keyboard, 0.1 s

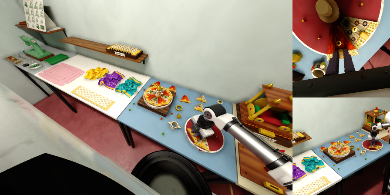R 290 580 232, -1 100 0, 27 0 -96, 13. Base. Camera 1448, 0 74 67, 100 0 0

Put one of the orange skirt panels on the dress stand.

> f3 x13
